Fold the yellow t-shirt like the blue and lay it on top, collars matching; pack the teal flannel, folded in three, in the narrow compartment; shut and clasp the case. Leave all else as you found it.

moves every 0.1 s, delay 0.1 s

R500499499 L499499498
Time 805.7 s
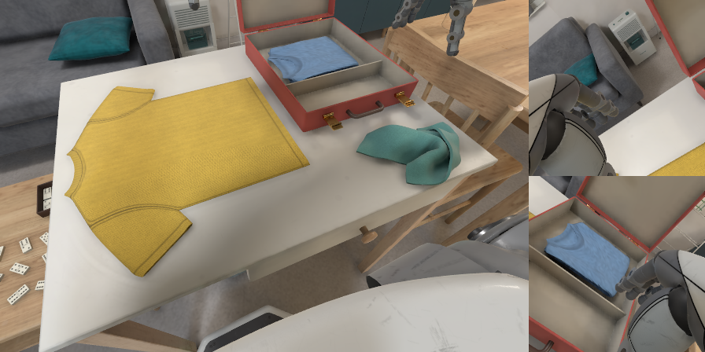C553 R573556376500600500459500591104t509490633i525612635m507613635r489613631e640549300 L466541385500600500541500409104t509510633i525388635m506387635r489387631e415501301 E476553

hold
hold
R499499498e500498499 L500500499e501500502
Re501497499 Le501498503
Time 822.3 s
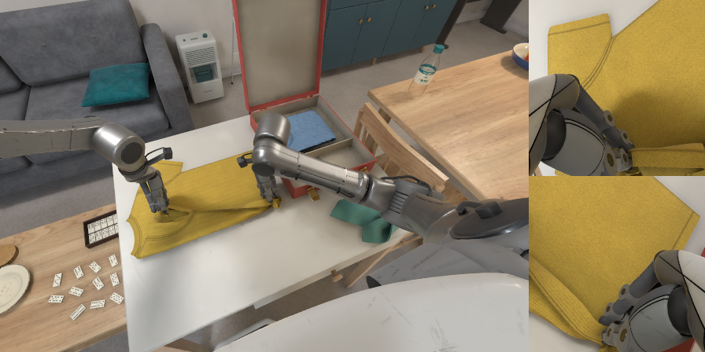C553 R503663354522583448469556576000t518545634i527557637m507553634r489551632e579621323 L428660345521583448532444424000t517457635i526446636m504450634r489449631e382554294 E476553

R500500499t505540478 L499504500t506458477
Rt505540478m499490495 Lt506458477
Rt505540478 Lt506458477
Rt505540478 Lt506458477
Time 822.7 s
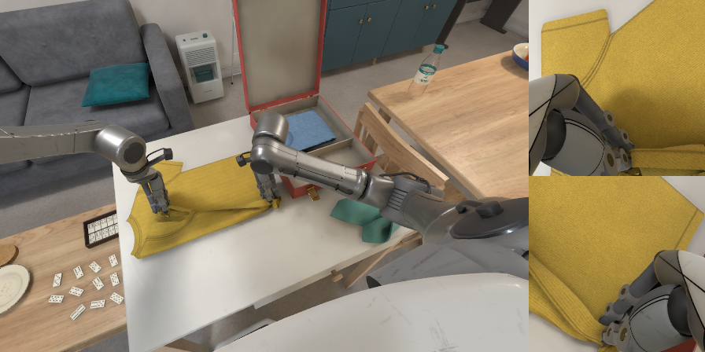C553 R503663354522582447469558576000t518545634i527557637m507553634r489551632e579621323 L428662345522582447531443424000t517458635i526446636m504450634r489449631e383556294 E476553

Rt505540477 Lt506458477
R500499499503500501500t505535481i493476489m499492496r500502500 L500499499502500501500t505462480i493522489m501507495r500498500
R501499499507500503500t501516492i496491495m500503499r500509500 L500499498507500503500t502482491i497506496m501496499r500490501
R501498498511500505500t498493499i498509499m500514501r500522502 L501499498511500505500t499505499i499489500m502483502r500485501
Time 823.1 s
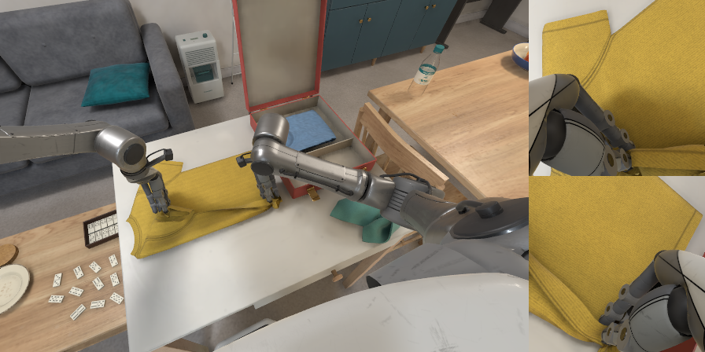C553 R503663354521584450468554578000t518545634i526558637m506554634r489554631e580621322 L428662345520584450532446422000t517457634i526445636m505448633r489446632e383554294 E476553

R501498498512500506500t497484500i500514499m500518501r500516500 L501498499512500505500t498515500i499484500m502483501r500484500
R501499499512500505500t497480501i499514498m500517501 L500499499512500505500t497519501i499482499m502481501r500491499
R500499500512500505500t498487501m500509501r500504499 L499500500512500505500t498512501i500489500m501490501r500492499
R500499501512500505500t499496500i499503500m500502500 L499501501512500505500t499503501i500497500m500496501
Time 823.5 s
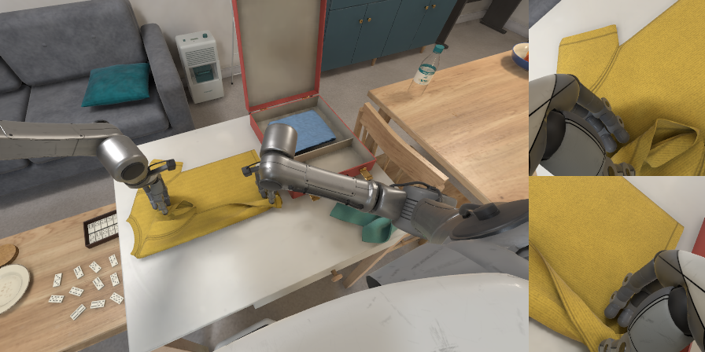C553 R502663355514593466465537586030t515528634i525573635m506574635r489570632e585622317 L427662346514593466536463414030t515472634i525426635m507427635r489430631e383548295 E476553

R500499501513500506500t500501500i500499501r500503500 L500500502512500505500t500499500
R500500501513500505500 L499500501512500506500e508494507
R499500501512500505500m500499500 L499500501512500506500i500501500
R499500503511500505500e509502490 L499500503512500505500
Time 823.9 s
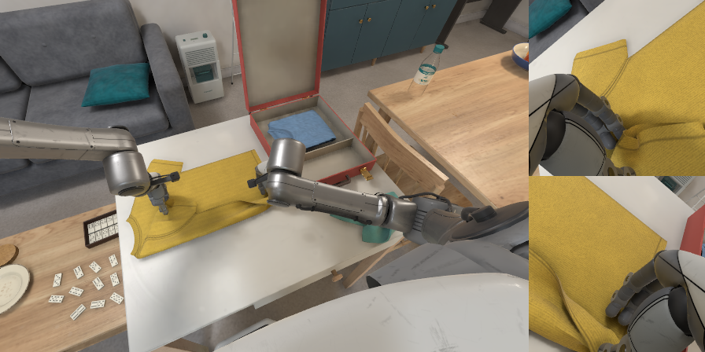C553 R502663357507598483463519591028t515529634i525573636m506573635r489573632e590624311 L426663348507598483538481409028t515471634i525427636m507427636r489427631e385545297 E476553

R498501504510500505500 L498501504510499504500
R497500507510500504500 L497501506509500504500
R496501508509500504500 L496501508509500504500
R496501510509500504500 L495501510509500504500
